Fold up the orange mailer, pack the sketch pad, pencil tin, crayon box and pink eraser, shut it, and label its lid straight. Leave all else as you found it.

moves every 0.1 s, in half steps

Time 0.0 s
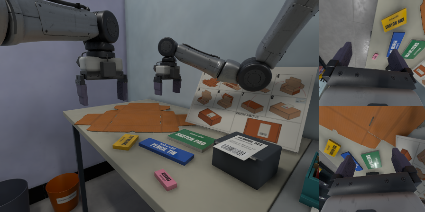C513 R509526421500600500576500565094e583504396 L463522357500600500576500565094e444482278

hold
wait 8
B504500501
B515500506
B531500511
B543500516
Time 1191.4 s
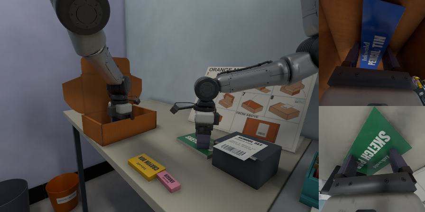C513 R536561378500600500523500597084e613487366 L461562406500600500571500430065e459466341

R488506511500562500500
R488506511500562500500
R488506511500562500500 L500494500
R489506513500564500500 L500458500e459480485
R489506513500564500500 L500416500
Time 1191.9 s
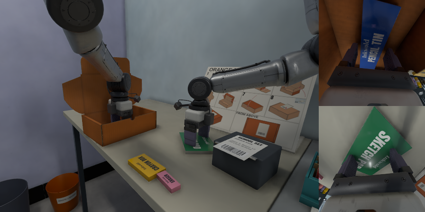C513 R533561381500600500570500571084e606487355 L461557406500600500571500430067e456465340

R486506512500564500500 L500394498500496498500
R486506512500564500500 L510396491500486498460
R489506513500564500500 L536416472497466497460
R491506513500560500500 L561438456497446497460
R496498507500540500500 L578468441495434495460
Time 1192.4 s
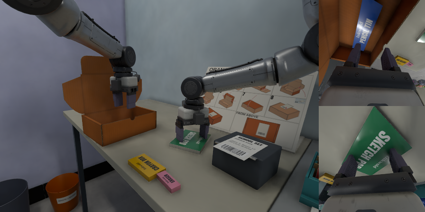C513 R529561385500600500596500527084e595486345 L469535400501600499588498452049e442460330

R503486503500514500460 L587490437495430495460e511534454
R515468517498488500460 L591504434495430495460e521540453
R523454535494470501460 L591506436495430495464
R530450546494462500460 L589506436495432495500
R530450546494460500460 L589506436495432497500
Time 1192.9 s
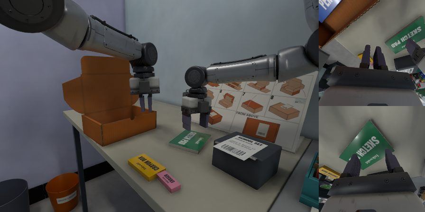C513 R534551392500600497590501544060e600487349 L492536383507600497599494511008e448470317

R529452542492458500460 L589506436495432497500
R530454544492458500460 L589506436497432497500
R533460548492458500460 L590512438497432495500
R533474548494460500463 L582522440495432495500e562538441
R522514532494460500500 L562550458495432495500e564534451
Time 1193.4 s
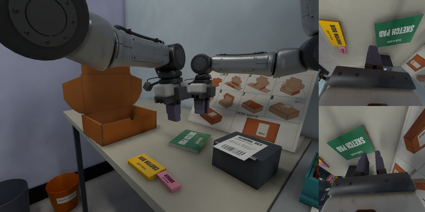C513 R542542403503600491568505573015e610488364 L514539367512599498575492566000e462482302

R510546514494462500500 L537572476495436497500e561528462
R500542502496474499500 L516556488498458499500
L503522495
R498502500
hold
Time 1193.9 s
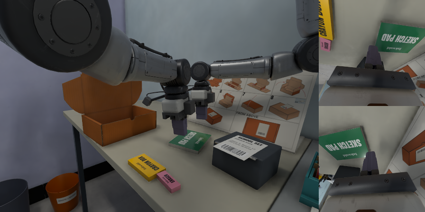C513 R542549404505599489556507582000e611488371 L517548366513599500557493582000e471486296

hold
hold
R500500498
hold
R500500498
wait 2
R494534501500496500500 L500534500500496500500
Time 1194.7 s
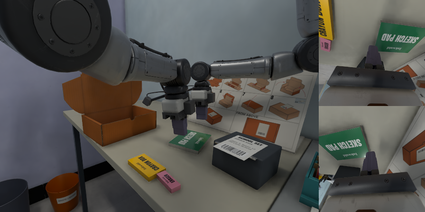C513 R542549403504599489556507582000e611488370 L517549366513599500557492582000e471485296

R488566503500494500500 L500566500500492500500
R490570502 L502572500
R496552499500498500500 L500552502
R500532498 L501532504
R499518496 L501518504
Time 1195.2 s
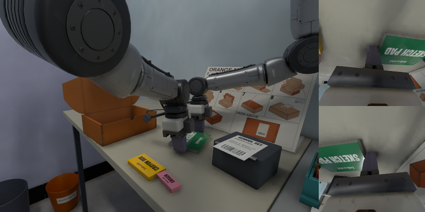C513 R541563404505599489554507584000e606489373 L517563366513599501554493584000e476487298

R496506493 L504506507
R491502490 L507502511
R493500487 L507500513
R494500491 L506500509
R496498491 L504496507
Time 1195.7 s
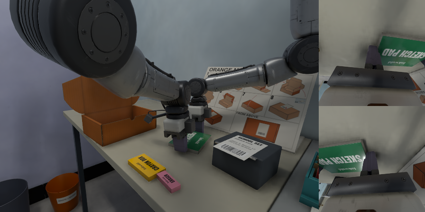C513 R540563402505599490554506584000e606489372 L518563367512599500554493584000e477488300

R496490493 L504488507
R496456493 L504454507e483494498
R494420493 L504418507e474492494
R490400494497502503500 L497398511501502498500e468490496
R483402496497504503500 L487400514501504498500e465488501
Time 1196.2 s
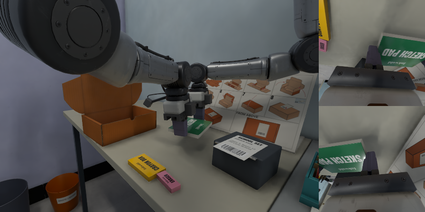C513 R539547402505599489554506584000e609489371 L517548368512599499554494584000e473486298

R461416501499506502500 L462414520501508498500
R436434508498508500500 L435432529501510498500
R415460513497510503500 L414458534501510498500
R405480518497510503500 L404478536501508498500
R402492519499508502500 L404490536501508498500
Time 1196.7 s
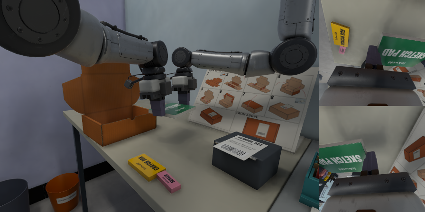C513 R522536407505599489561506579000e595491374 L498536374512599498561494579000e460481300

R399496517499508502500 L400494537501508498500
R400496519499508502500 L401496539501510498500e452470520
R400496519499508502500 L401496539503510497500e454468524
R400496519499508502500 L403496539504508499500
R400498519499508502500 L403496539502508500500
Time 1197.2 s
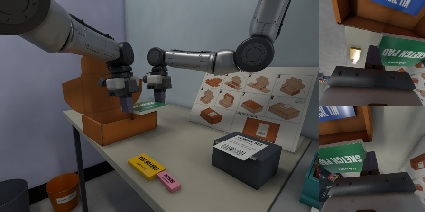C513 R498536413504599489567506574000e572490380 L471536382512599498566494575000e449473305

R402500519499508502500 L403498539502510500500
R401502523499508502500 L404502543502510500500
R406512528499506502500 L410514545
R417522531 L425524546
R448518521 L459520533
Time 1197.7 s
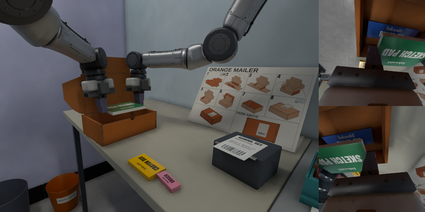C513 R477539421503599489570506571000e550482389 L448539391512599496570494571000e444468314

L488508517
hold
R496500493
L506496507
hold
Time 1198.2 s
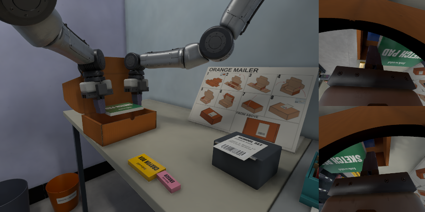C513 R476540421503599489570506571000e547481391 L447540392511599497570494571000e444467316

hold
R496536493 L509536504
R498572492 L509574504503502497500
R500586492 L511588503
R496572493 L510572506
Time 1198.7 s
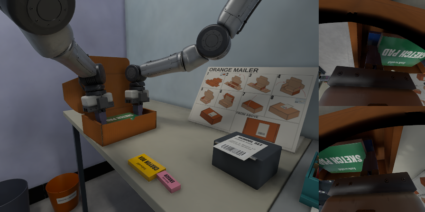C513 R477554421503599489570506571000e545479393 L448553392512599497570493571000e449470320

R493548496 L506548507502500500500
R493528496 L506528507
R495512495 L505512505
R497502497 L502504501
R502500501 L500498498
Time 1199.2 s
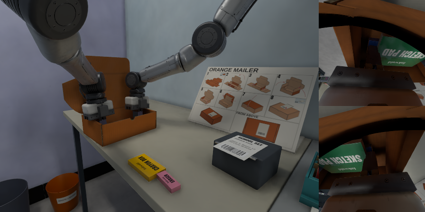C513 R477559421503599489570506571000e542477395 L447559392512599497571494571000e453472323

R505492505496500501500 L494490493
R508460506 L494460491e468488471
R506422507 L494424493
R506400507 L492398494
R509396512500500500540 L497400488
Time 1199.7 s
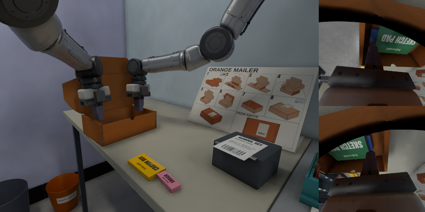C513 R478543423502599488570507571000e548481392 L446543390512599498570493571000e445469316

R523414535504500501540 L528434464
R533436558508500500540 L564476434500500500540
R543450572511502501540 L586502415500502502540
R541452574511502501540 L588506414501504504540e505512422
R539450575511500501532 L582502416500504506540e507508430
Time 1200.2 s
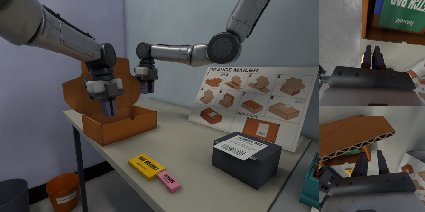C513 R487527438500600496570503571032e556483397 L463537373510600499572494569012e443470298

R534454570511500501500 L582502417500504506540e512510433
R524470546509500502500 L584504417501504506540e519512435
L584506417501504506540e522510439
L582506416501504506540
L579514420501504506534
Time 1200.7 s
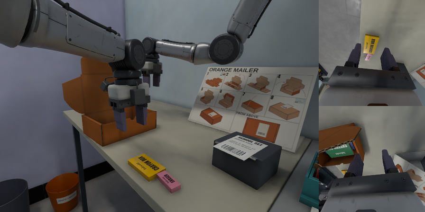C513 R491522446499600500570500571050e559483402 L482538353504600499574497567052e448472281

L565542438501502506500
L543566458501502506500
L520552481501502504500
L507522494
L498502500
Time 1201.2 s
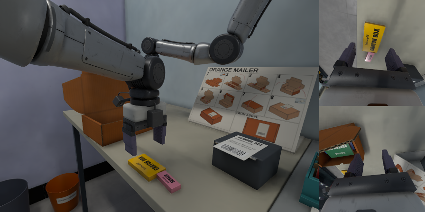C513 R491522446499600500570500571050e559483402 L492548344500600501575499566077e455476276

hold
hold
hold
L499536502
L499568502e515514519
L502572500
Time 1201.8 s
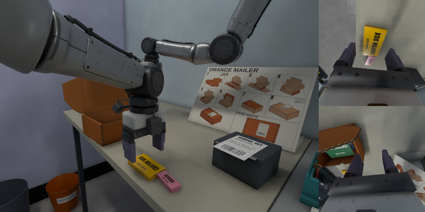C513 R490522446499600500570500571050e559483402 L492555344501600500575500566077e456477277

L500550502500502500486
L500530500
L500516500
hold
hold
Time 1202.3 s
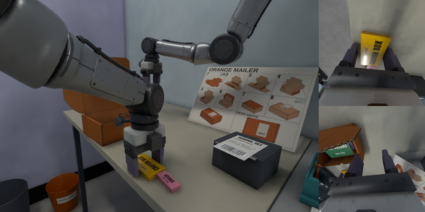C513 R491522446499600500570500571050e559483402 L492563344501600500576499565063e459479279

L500500500500500500488
hold
hold
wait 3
L499492502
L494452508
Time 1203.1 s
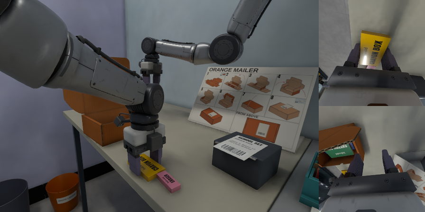C513 R491522446499600500570500571050e559483402 L492563344501600500576499565054e459479279

L487410516
L480388526500498500500e459474500
L472394538500496500500
L460418564500496500500
L449446585
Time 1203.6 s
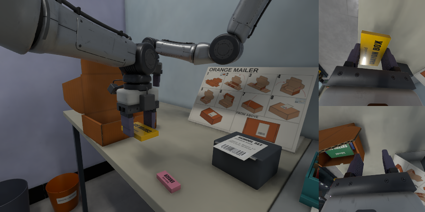C513 R491522446499600500570500571050e559483402 L486539352501600500575499567054e450474281

L443472601500496500500
L442488605
L442498605500496500500e491496587
L442500605500496502500e494492590
L438500606500496502500e498488589
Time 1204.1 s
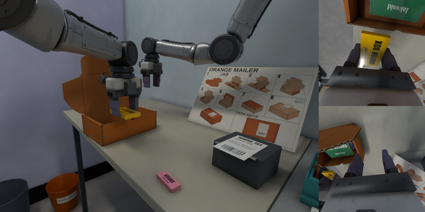C513 R491522446499600500570500571050e559483402 L471536379500600500573500569054e447473302

L439506602
L437522594500496500500
L442536581
L463528549
L486512518
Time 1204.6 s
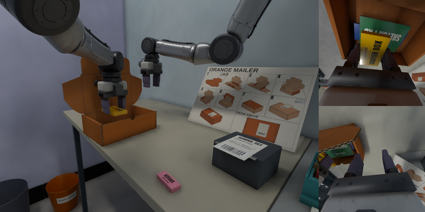C513 R491522446499600500570500571050e559483402 L457541400501600499571500571054e451470323

hold
hold
hold
hold
L500526498
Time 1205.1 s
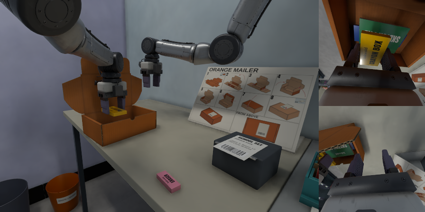C513 R491522446499600500570500571050e559483402 L456541401500600500571500571054e451470323

L500552500
L502564500
L502558501
L500544500
L500528500502500500513
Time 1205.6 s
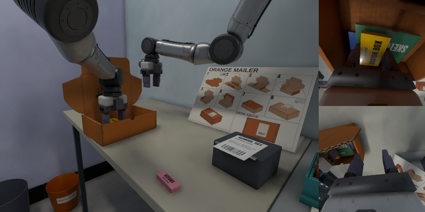C513 R491522446499600500570500571050e559483402 L456555400500600500571500571054e457473327

L500512500
hold
hold
L500500500
hold
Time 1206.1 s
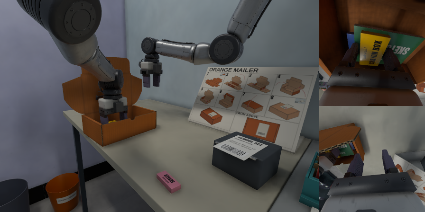C513 R491522446499600500570500571050e559483402 L456556400501600500571499571067e458473327

L500492500
L500446500e470488481
L505400495500500500481e450482463
L520392466500502500500e448486439
L543418434498506500500e460498421
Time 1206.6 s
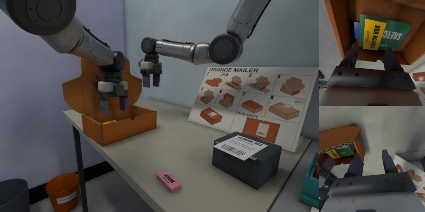C513 R490522446499600500570500571050e559483402 L459538396500600501571499570060e450470320

L567458405498508500500e478508411
L574488393500508500500
L579504387500508498500
L578508385498510499500
L579508387498510500500
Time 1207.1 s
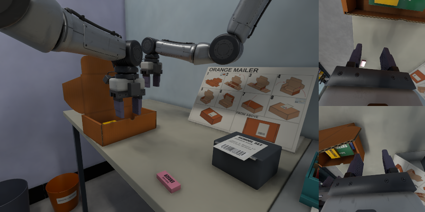C513 R491522446499600500570500571050e559483402 L478536369500600500577500564048e448473297

L577508388500510500500e509504419
L576508390500510498500
L576506390500510498500
L578508390500508500500
L576516392500508500500
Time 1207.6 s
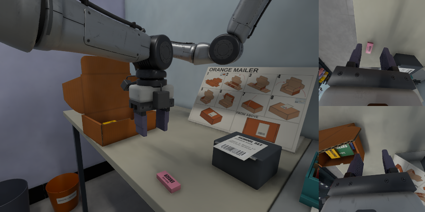C513 R491522446499600500570500571050e559483402 L498538341500600500582500558048e452474276

L561546413500508500500e525502452
L542570438500510500500
L521554470
L510522489
hold
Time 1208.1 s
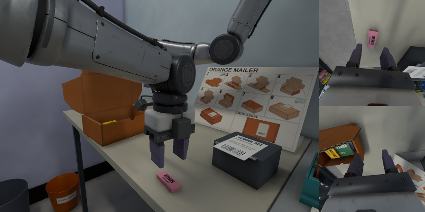C513 R491522446499600500570500571050e559483402 L506548330500600501585500553048e457475269

hold
hold
hold
L498498500
hold
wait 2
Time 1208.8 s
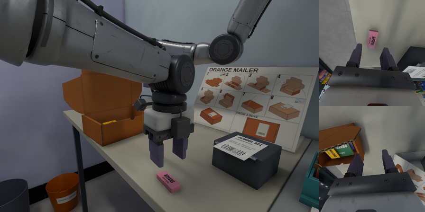C513 R491522446499600500570500571050e559483402 L505548330500600501585500553048e457475269

L500536502
L500568502
L502572501
L500552500500500500486
L498530499
